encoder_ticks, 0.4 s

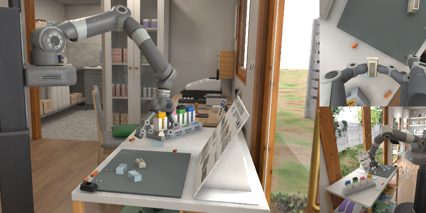R joints -21 68 -51 108 48 52 110, 497 -200 69, -14 -11 -98, -98 14 13, 20, tips 0 -24 157, 30 95 176, 0 19 159, -30 95 176. Torso joints 891. Base. Camera -69 -1455 438, 41 90 -17, 91 -41 1
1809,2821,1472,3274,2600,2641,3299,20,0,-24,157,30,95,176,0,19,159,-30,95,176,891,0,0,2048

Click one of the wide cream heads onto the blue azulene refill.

1753,2744,1498,3212,2476,2650,3147,6,0,-12,151,30,95,176,0,-1,148,-30,95,176,891,0,0,2048
